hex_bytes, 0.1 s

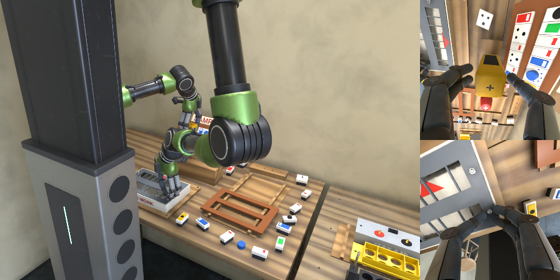R -125 612 885, 2 100 -2, 71 -3 -70, 10, tips 0 -15 145, 12 14 147, -12 11 146. L -60 476 1137, 0 100 0, 49 0 87, 60, tips 0 39 146, 12 -38 147, -12 -38 147. Base. Camera 676, 1 41 91, 100 -3 0

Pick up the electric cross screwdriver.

8008007E5800800800E0A8008008008008008008008008007FC7FD8938008008009258007CD7FB800837800800837800800800800
